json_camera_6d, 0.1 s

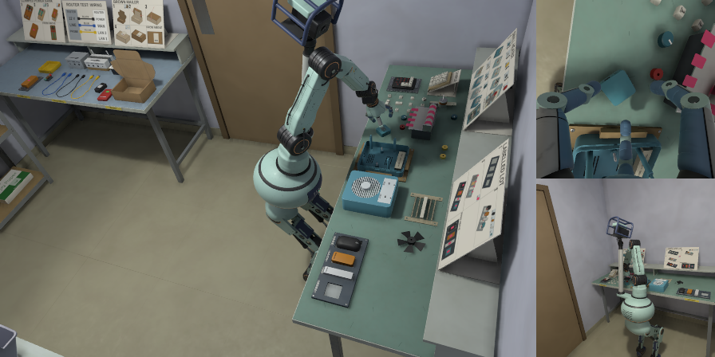R 562 -281 2231, 48 49 73, 75 20 -63, 77, tips 0 -47 146, 40 23 147, -40 23 147. Base. Camera 1569, -18 -68 -71
{"arm": {"position": [0.562, -0.281, 2.231], "rotation": [0.450, -0.851, 0.271, 0.751, 0.196, -0.630], "gripper": 0.077, "thumb": [0.000, -0.047, 0.146], "index": [0.040, 0.023, 0.147], "middle": [-0.040, 0.023, 0.147]}, "base": [0.000, 0.000, 0.000]}

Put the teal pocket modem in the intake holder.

{"arm": {"position": [0.577, -0.271, 2.250], "rotation": [0.456, -0.849, 0.267, 0.746, 0.201, -0.635], "gripper": 0.077, "thumb": [0.000, -0.047, 0.146], "index": [0.041, 0.023, 0.147], "middle": [-0.040, 0.024, 0.147]}, "base": [0.000, 0.000, 0.000]}
